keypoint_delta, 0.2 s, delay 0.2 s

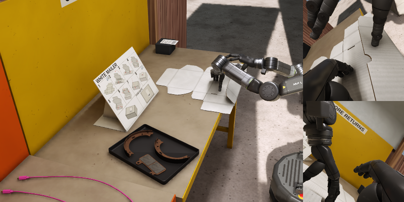R 419 913 1828, -74 62 25, -59 -78 20, 96, tips 15 -15 122, 21 106 124, 4 106 125, -13 107 122, -28 104 102. L 350 996 1784, -1 100 5, -13 5 -99, 96, tips 15 13 121, 21 -106 124, 4 -107 125, -13 -107 122, -28 -104 102. Base. Camera 1810, -3 52 85, 100 5 0

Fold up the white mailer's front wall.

R502450500545516482518555488t501515504i500500500m500500500r500500500l500500500 L500511501503498493503503493t502503500m501500501r500500500 B500500500
